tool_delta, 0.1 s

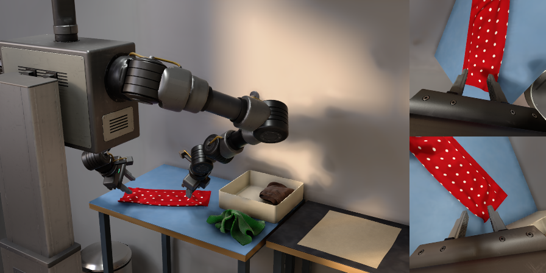R -48 762 1661, -16 79 59, 60 -40 70, 44. L -282 764 1713, 44 72 53, -14 64 -76, 44. Base. Camera 1640, 0 32 95, 100 1 0

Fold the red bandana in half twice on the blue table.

R522495498505493520500 L516482511494507519500 B500500500
